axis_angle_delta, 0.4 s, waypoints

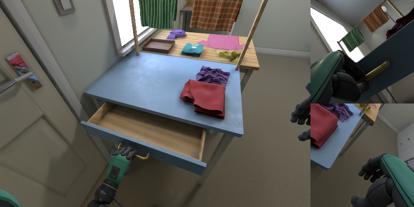R 454 -286 962, 0 0 -100, 98 -19 0, 44, tips 15 17 124, 21 77 126, 4 76 126, -12 77 122, -27 79 109. L 395 201 707, 84 -10 -53, -52 8 -85, 0, tips 15 -40 123, 20 -49 124, 5 -47 123, -13 -49 123, -28 -55 110. Base. Head 14 36. Camera 153 21 1275, 69 20 -70, 24 -97 -4

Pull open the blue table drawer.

right position: -0.2 0.0 0.1; rotation: -0.08 -1.00 -0.01 0.1; gripper: 4.4; thumb: 0.0 0.0 0.0; index: 0.0 0.0 0.0; middle: -0.1 0.0 0.0; ring: 0.0 0.0 0.0; little: 0.0 0.0 0.0
left position: -2.5 0.2 0.1; rotation: -0.71 0.60 0.38 0.6; thumb: 0.5 -3.5 -2.0; index: 0.0 1.7 -0.9; middle: 0.0 0.5 -0.3; ring: 0.1 0.5 -0.3; little: 0.2 0.6 -0.2
base: 0.0 0.0 0.0
